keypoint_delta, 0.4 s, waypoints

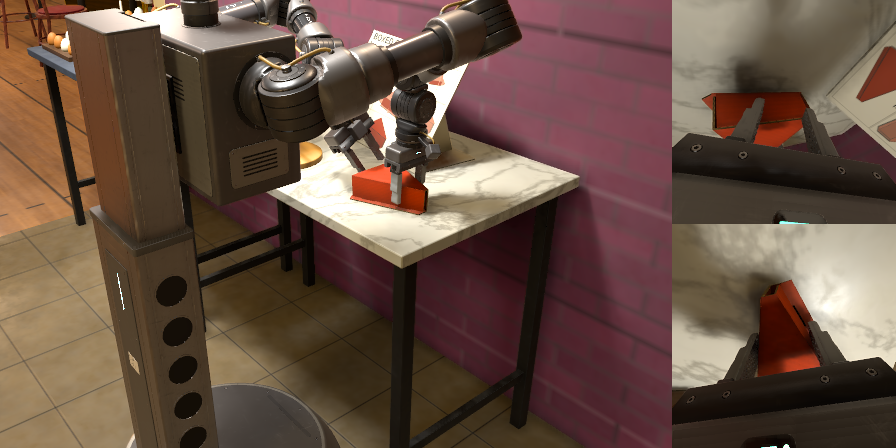R 149 671 1442, -3 100 1, -76 -1 -65, 61. L 71 641 1548, 53 85 0, 65 -40 64, 50. Base. Camera 1497, -1 46 89, 100 2 0

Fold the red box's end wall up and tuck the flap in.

R499502500498499498505500504 L480492526499499499499499500 B500500500
